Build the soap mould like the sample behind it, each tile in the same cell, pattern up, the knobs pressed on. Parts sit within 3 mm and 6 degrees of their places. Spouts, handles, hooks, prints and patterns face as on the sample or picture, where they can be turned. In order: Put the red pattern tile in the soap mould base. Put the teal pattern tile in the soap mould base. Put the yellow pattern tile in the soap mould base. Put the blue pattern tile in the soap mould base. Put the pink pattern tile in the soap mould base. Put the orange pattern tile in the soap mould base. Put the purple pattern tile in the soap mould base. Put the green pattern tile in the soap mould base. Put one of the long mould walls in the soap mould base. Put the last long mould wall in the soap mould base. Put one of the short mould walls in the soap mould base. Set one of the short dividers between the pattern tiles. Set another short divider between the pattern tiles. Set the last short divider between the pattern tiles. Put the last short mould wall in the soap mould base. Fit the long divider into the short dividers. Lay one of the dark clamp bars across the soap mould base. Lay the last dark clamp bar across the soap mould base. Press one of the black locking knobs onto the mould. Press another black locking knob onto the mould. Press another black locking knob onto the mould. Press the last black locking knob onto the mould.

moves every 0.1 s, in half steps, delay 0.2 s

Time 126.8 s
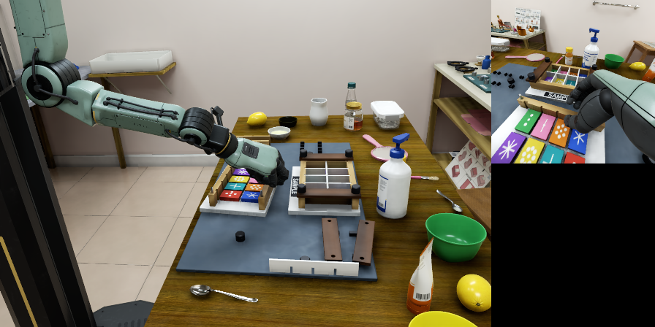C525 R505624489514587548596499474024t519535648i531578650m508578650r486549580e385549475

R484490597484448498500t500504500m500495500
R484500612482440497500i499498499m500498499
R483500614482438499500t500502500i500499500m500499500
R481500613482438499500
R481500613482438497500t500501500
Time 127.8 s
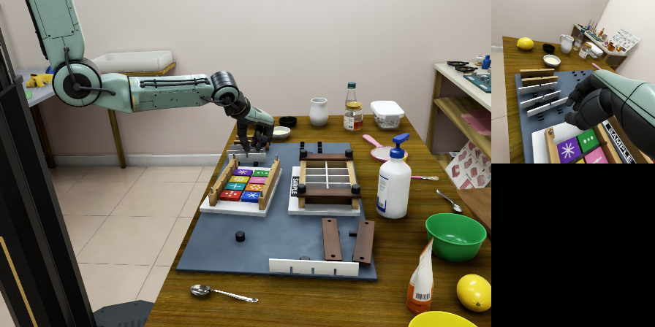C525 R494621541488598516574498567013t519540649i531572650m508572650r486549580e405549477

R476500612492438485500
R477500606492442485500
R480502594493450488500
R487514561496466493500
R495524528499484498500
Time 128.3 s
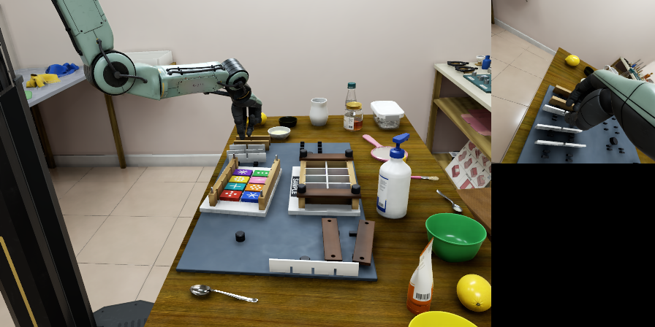C525 R488621570498600501526499597013t519540649i531572650m508572650r486549580e420546490

R498518508
hold
hold
R500514500
R500530500
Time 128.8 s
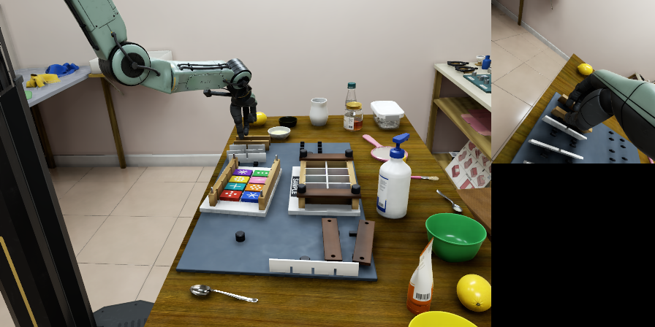C525 R487625576500600500515500599013t519540649i531572650m508572650r486549580e423544494

R500534500
R502526501
R500514500501500498500
hold
hold
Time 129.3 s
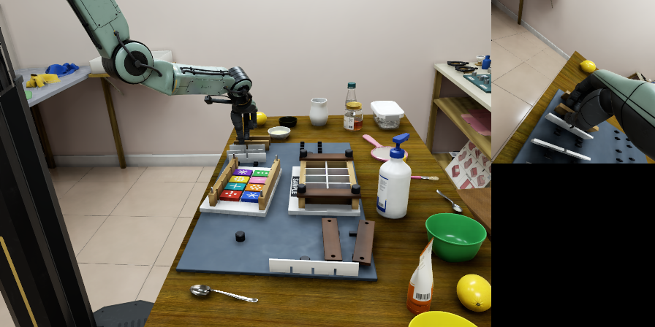C525 R487631576500600500515500599013t519540649i531572650m508572650r486549580e425544495

hold
R502502501t500502500i500498500m500498500
Rt500505500i500494500m500495500
Rm500495500
Rt500505500i499494500m500494500
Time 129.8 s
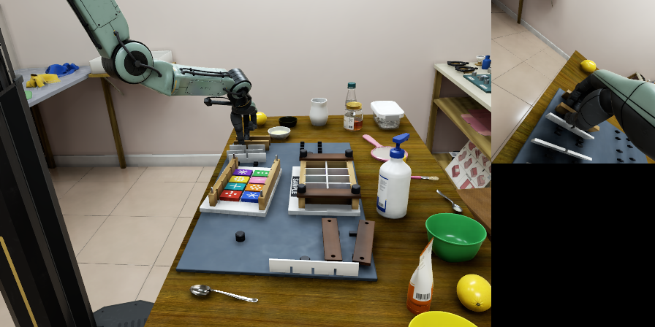C525 R487632576500600500515500599011t519541649i531571650m508571650r486549580e425544495

Rt500503499i499498499m500499499
Rt501508497i499496498m500497498r500500498
Rt501514495i499495497m500496497r500500496
R500496500m500494497
R500474500t501513496i498493498r500500497
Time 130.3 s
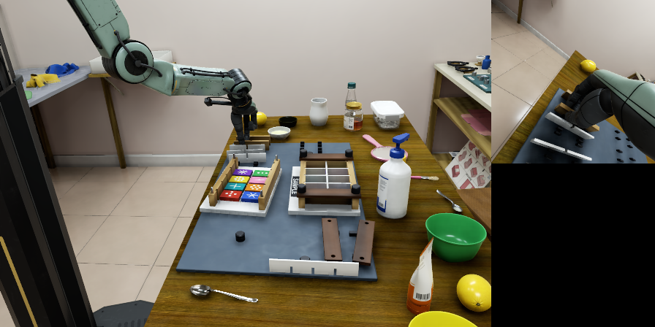C525 R487632576500600500515500599006t519543649i531568650m508568650r486549579e425544495

R499450498r500500497
R498434491r500500497
R498432479r500501497
R496448447r500501497
R492470415500502500500
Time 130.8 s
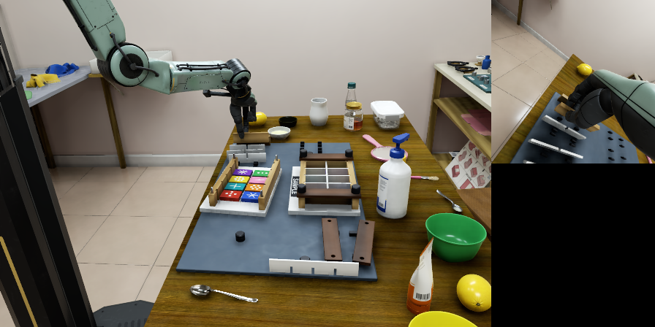C525 R487620575501600500515500599005t519544648i530568650m509568650r486549573e420546491

R489486395500504500500t502513496r500501497
R487494389498504499500
R487496389498504499500
R489496389r500501498
R489498389498502499500
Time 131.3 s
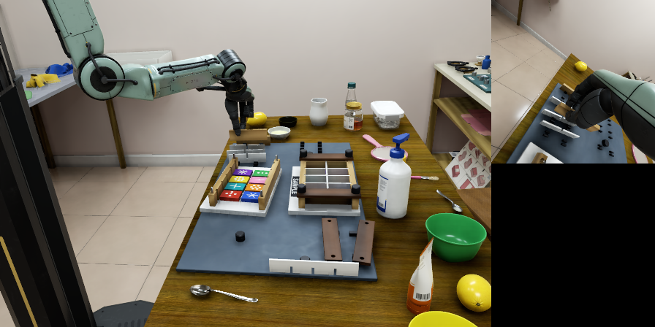C525 R485614550502600500518499598005t519544648i530568650m509568650r486551569e406549478

R489498389498504499500
R489496389498504499500
R489496387
R489496387496502499500
R489498389496504499500
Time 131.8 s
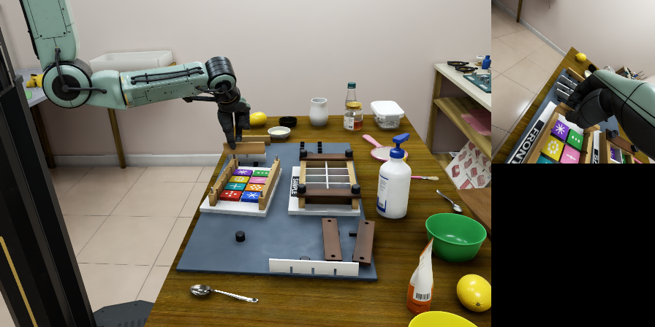C525 R482612519503600501521498598005t519544648i530568650m509568650r486551567e394549473

R489496389
R488498391496504499500
R491510404
R493524426498502501500
R497532458
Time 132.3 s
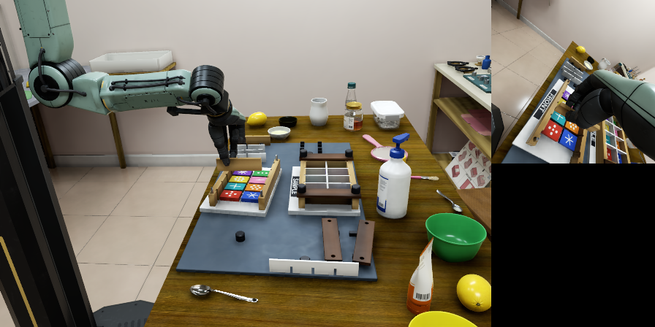C525 R479611490505600500524499597005t519544648i530568650m509568650r486551567e390549476

R500536485
R501524498
R500508500
hold
R500500500
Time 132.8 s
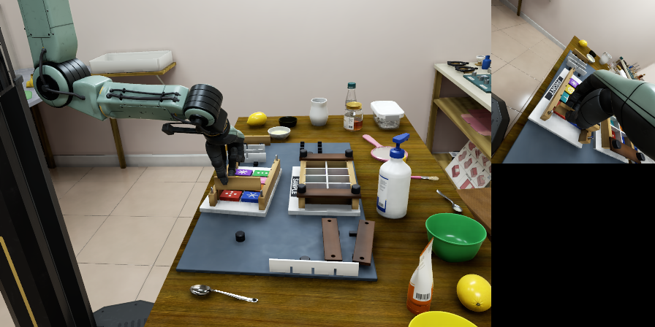C525 R478618482504600500525499597005t519544648i530568650m509568650r486551567e392549476

hold
R500500500502502499500
R502498501507506498500
R500502500507504498500
R500506500
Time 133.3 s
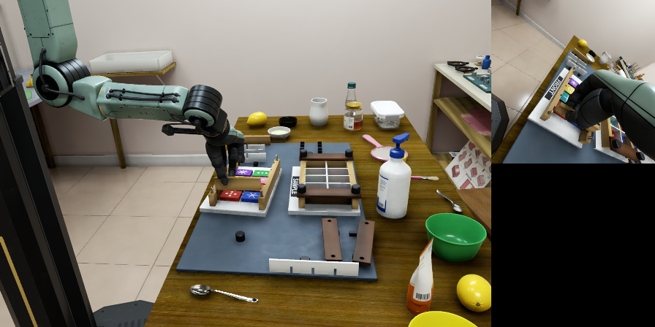C525 R478618482505600502527497596005t519544648i530568650m509568650r486551567e392549476

R499508502
R499506502
R500506500
R500506500
R498504501
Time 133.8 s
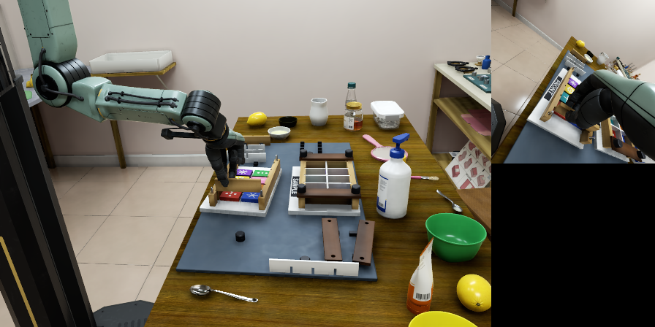C525 R478620482505600503527496596005t519544648i530568650m509568650r486551567e392549476

R496502501
R498502499
R502504501501500502500
R504504499503500505500
R504504499502500507500
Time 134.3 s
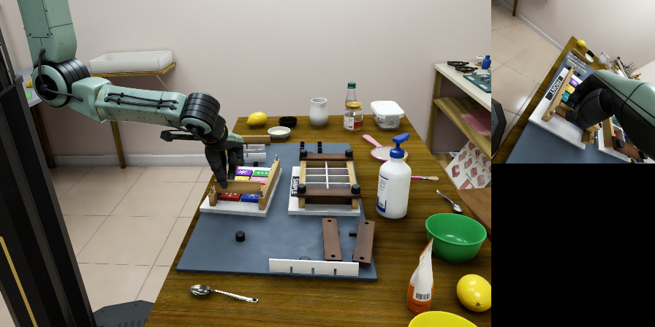C525 R478621482504600503527496596005t519544648i530568650m509568650r486551567e392549476

hold
hold
Ri500494498m499493497
hold
R500502500
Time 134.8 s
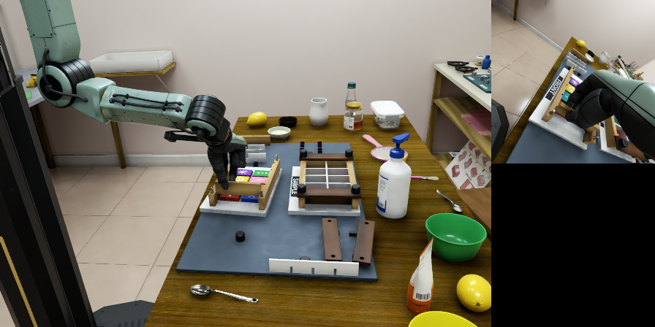C525 R478622482501600504527495596005t519544648i531568650m509568650r486551567e394549475

R500514500
R502526501
R500530500
R500526500
R500514500
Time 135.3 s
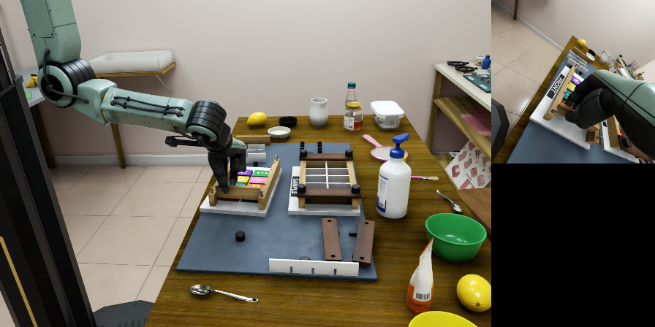C525 R478626482501600504527495596005t519544648i532567650m508568650r486551567e395549475

hold
hold
R500500500t502510497i499496498m499495498
R500502500t501503499i500499499m500498499
Rt500499500i500501500m500501500
hold
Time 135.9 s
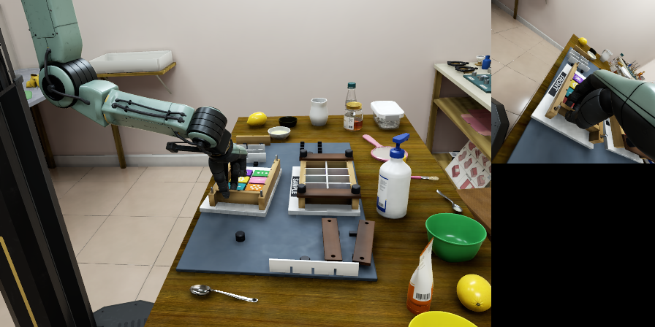C525 R478628482501600504527495596006t520543649i532568650m508568650r486551567e396549475

Rt500499500i500501500m500501500
Rt500499500i500501500m500501500
Rt500497500i500503500m500503500
R500498500t500495500i500506500m500505500r500499503
R500486500t500496500i499505500r500499506
R500474500t500498500r500499506
R500472500r500499507
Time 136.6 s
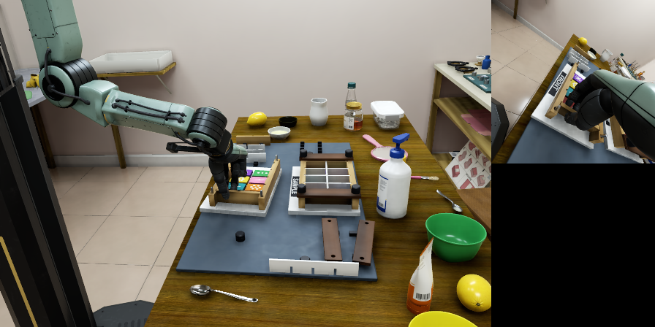C525 R478628482501600504527495596016t519538649i532573650m508573650r486551569e395549475

R498476499r500499506
R500486500r500498505
Rr500499503
hold
hold
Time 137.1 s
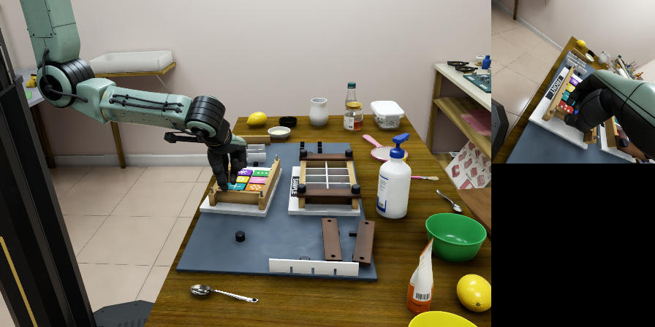C525 R478622482501600504527495596019t519537649i531575650m508575650r486549579e394549475

R505500528t500501500i500498500m500499500
R511498559500498500500t500505499i499497499m500497499r500500499
R517496583500494500500t500502500i500498500m500498500r500500501
R521494599500494500500t500503499i500498499m500498499r500500501
R522494608500494500500t501506498i500497499m500497498r500500498
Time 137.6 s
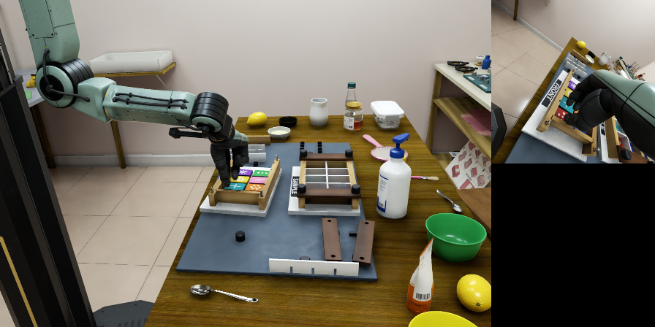C525 R481622493501600504525496597014t519540648i530573650m508573650r486548579e394549475

R522494610500494500500t500499500i500501500m499500500r501500500
R522494610500494500500t500498501i500501501m500501501r500500501
R522492610501494498500i500502501r500500501
R522494610501496498500
R522494610500496500500
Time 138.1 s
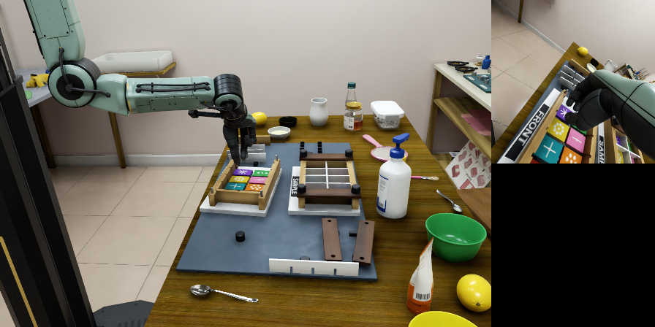C525 R486620523500600501519499598014t520540648i531573650m508572650r487548580e402549475

R522494610502494501500
R522492610502494501500
R522492608501494498500
R523496606501494498500
R518506594
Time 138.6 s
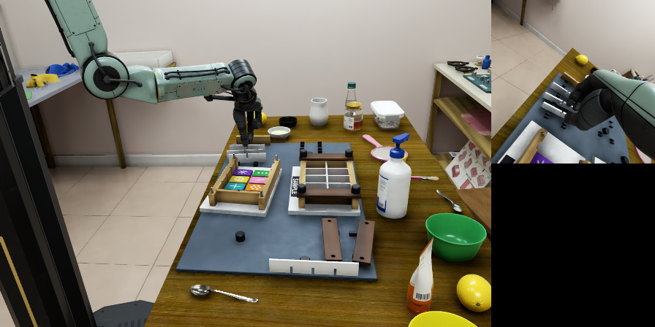C525 R492619552500600500514500599014t520539649i531573650m508573650r487548579e417547484

R515518575502496501500
R508532539
R505534512
R500522500
hold
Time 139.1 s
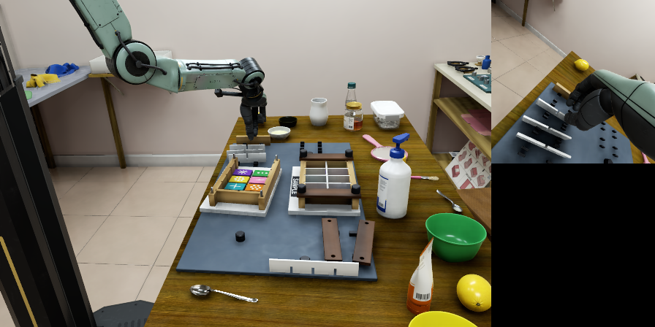C525 R495625568499600500511500599014t520539649i531573650m508573650r487548579e428543493

hold
hold
R500516500
R500532500
R500536500
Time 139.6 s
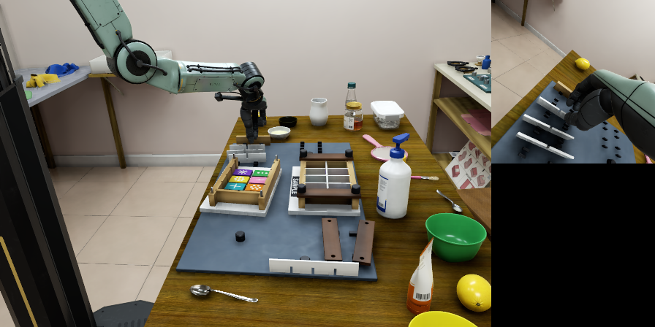C525 R495627568500600500511500599014t520539649i531573650m508573650r487548579e428543493

R500530500
R501518498
hold
R500498500
hold
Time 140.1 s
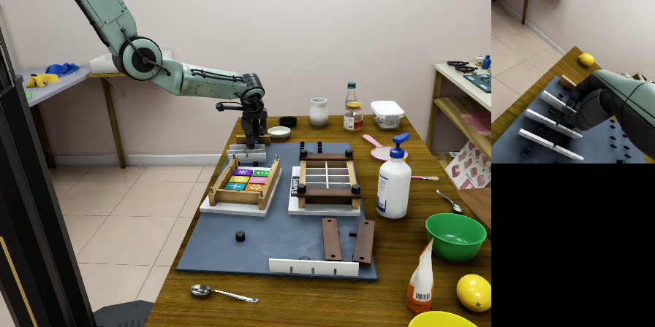C525 R495634568500600501511499599014t520539649i531573650m508573650r487548579e431542495

Rt500502500i500498500m500498500
R500502500t500505500i500495500m500495500
Rt500505500i500495500m500495500
Rt500505500i500494500m500494500
Rt500505500i500494500m500494500
R500500500t500504500i500494500m500494500
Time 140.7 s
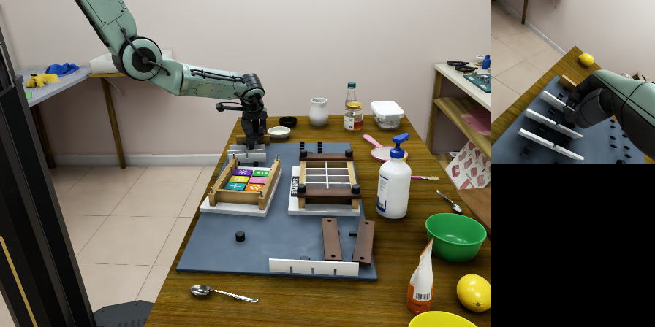C525 R495634568500600501511499599003t520545649i531567650m508567650r487548579e431542495

Rt500502499i500498499m500499499
Rt500508497i499497498m499498498r500500498
R500498500498500499500t501513495i499496497m499496496r500500496
R500474500m499494497
R499450496t501512496i499494498r500500496
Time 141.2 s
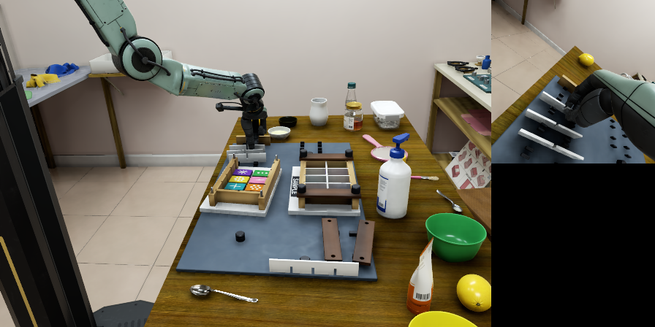C525 R495634568500600500511500599000t519546648i531565650m508565650r487549578e431542495

R500444469500502500500r500500497
R502446440500504500500i498493498r500500497
R502460416501506498500r500501497
R504472402501508498500
R504478395498508499500r500501497
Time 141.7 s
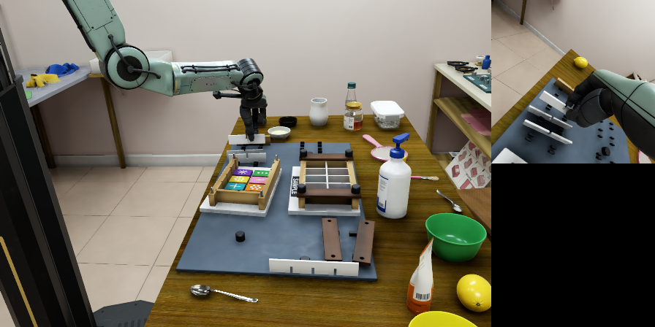C525 R496620557502600500514499599000t519547648i531565650m508565650r487549572e421546486

R506478396498506499500
R505478398498506499500r500501497
R503478397498508499500
R503478397496508499500
R504482402497506497500r500501499
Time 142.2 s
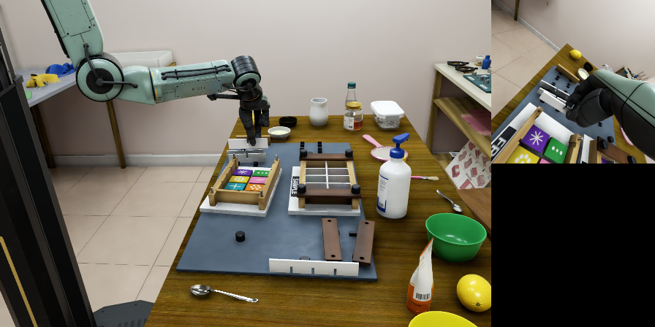C525 R497614529503600501521499598000t519547648i531565650m508565650r487550568e411549477

R504508426498504499500
R502532455
R502542478498502499500
R502536492
R500522500
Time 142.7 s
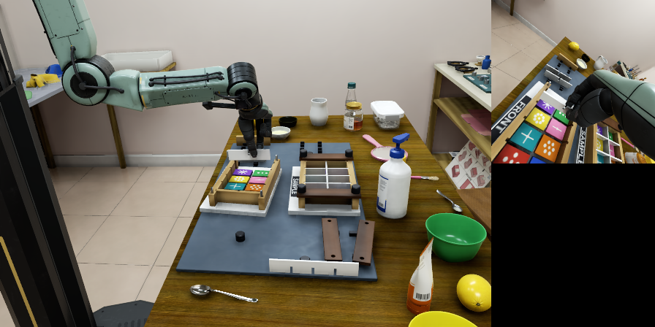C525 R498617512504600500524499597000t519547648i531565650m508565650r487551567e408549475

hold
R498500499
hold
hold
R500500500506502500500
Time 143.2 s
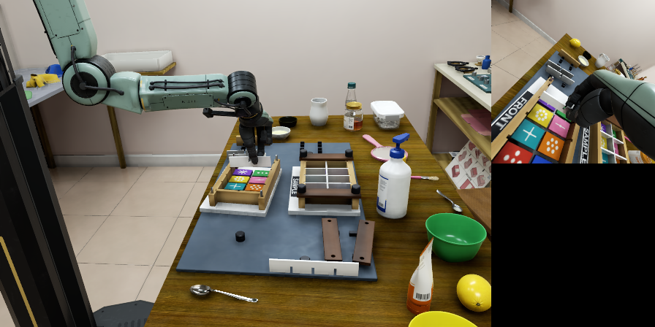C525 R498620512504600499524500597000t519547648i531565650m508565650r487551567e408549475

R501502498511502499500
R501504498508502500500
R500506500
R502506501
R500508500
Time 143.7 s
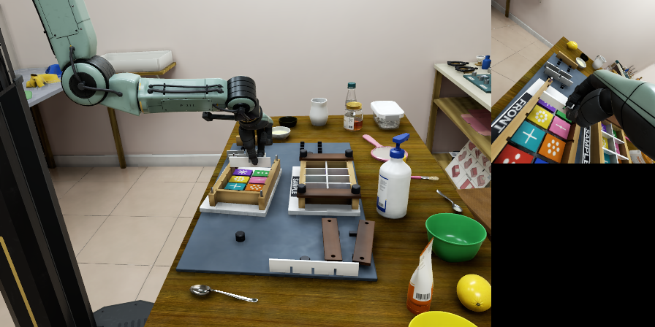C525 R498620512504600505526494596000t519547648i531565650m508565650r487551567e408549474

R500506500501500498500
R500506500
R498504499
R496502501
R498502501499500502500
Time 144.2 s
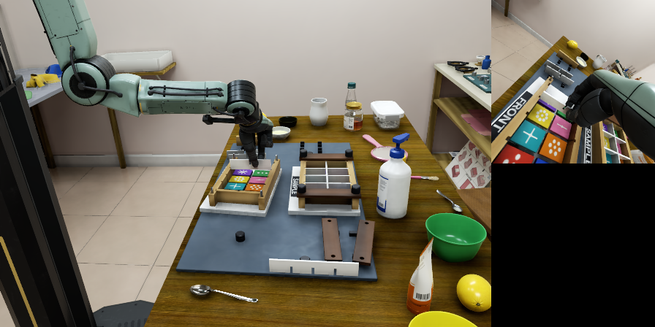C525 R498622512505600505526494596000t519547648i531565650m508565650r487551567e408549474

R500504500501500504500
R502506499501500504500
R504508499500500506500
R504504499501500504500
hold
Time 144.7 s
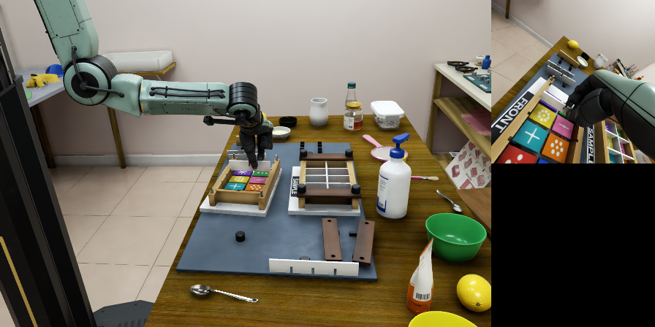C525 R498624512502600505526494596000t519547648i531565650m508565650r487551567e410549474

hold
R498512499
R500526500
R502528501
R502522501
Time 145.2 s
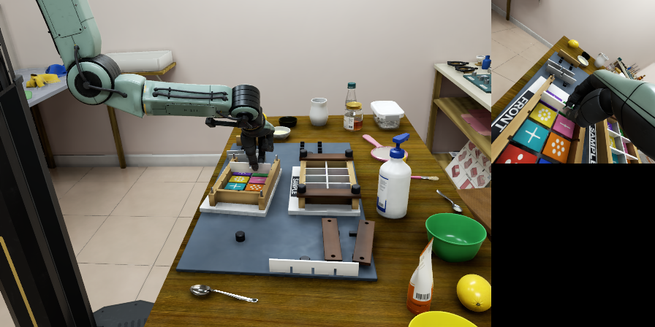C525 R498626512501600506526494596000t519547648i531565650m508565650r487551567e412549474

R500512500
hold
hold
R500500500t501509497i499495498m500495498
R500502500t500503499i500498499m500498499
